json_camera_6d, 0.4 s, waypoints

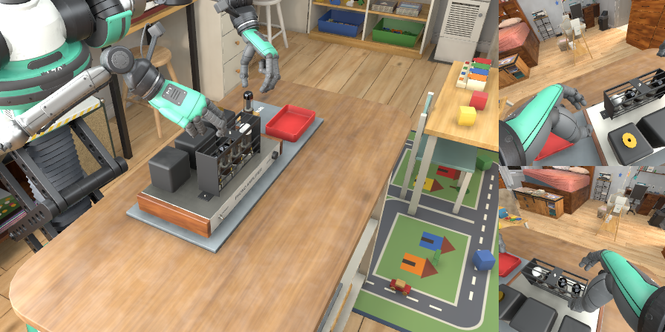R -97 -89 956, 22 45 87, 89 27 -36, 69, tips 15 5 124, 24 89 126, 6 89 125, -10 40 66, -22 39 59. L 14 -207 1161, -19 94 28, -86 -30 40, 40, tips 15 -20 124, 24 -74 125, 6 -74 126, -10 -41 64, -22 -39 59. Base. Camera 738, 0 -80 -60
{"right": {"position": [-0.097, -0.089, 0.956], "rotation": [0.392, -0.854, 0.341, 0.894, 0.266, -0.362], "gripper": 0.069, "thumb": [0.015, 0.005, 0.124], "index": [0.024, 0.089, 0.126], "middle": [0.006, 0.089, 0.125], "ring": [-0.010, 0.040, 0.066], "little": [-0.022, 0.039, 0.059]}, "left": {"position": [0.014, -0.207, 1.161], "rotation": [-0.464, 0.165, -0.870, -0.864, -0.299, 0.405], "gripper": 0.040, "thumb": [0.015, -0.020, 0.124], "index": [0.024, -0.074, 0.125], "middle": [0.006, -0.074, 0.126], "ring": [-0.010, -0.041, 0.064], "little": [-0.022, -0.039, 0.059]}, "base": [0.000, 0.000, 0.000]}

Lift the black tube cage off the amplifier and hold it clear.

{"right": {"position": [-0.051, -0.110, 1.003], "rotation": [0.451, -0.790, 0.416, 0.869, 0.281, -0.407], "gripper": 0.069, "thumb": [0.015, 0.004, 0.124], "index": [0.024, 0.089, 0.126], "middle": [0.006, 0.089, 0.125], "ring": [-0.010, 0.040, 0.067], "little": [-0.021, 0.039, 0.059]}, "left": {"position": [0.061, -0.218, 1.174], "rotation": [-0.412, -0.026, -0.911, -0.869, -0.288, 0.402], "gripper": 0.040, "thumb": [0.015, -0.019, 0.124], "index": [0.024, -0.074, 0.125], "middle": [0.006, -0.074, 0.126], "ring": [-0.010, -0.040, 0.066], "little": [-0.021, -0.039, 0.058]}, "base": [0.000, 0.000, 0.000]}
